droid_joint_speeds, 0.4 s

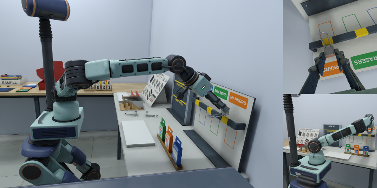R joints 76 66 90 73 -66 44 -1, 712 -354 277, 80 -1 -60, 2 100 0, 31. Torso joints 271. Base. Camera 233 -978 505, 20 94 -26, 98 -20 5

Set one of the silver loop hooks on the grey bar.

[-0.02, 0.07, -0.02, -0.02, 0.01, -0.03, -0.09, 0.99, 0.000, 0.000, 0.000, 0.000]
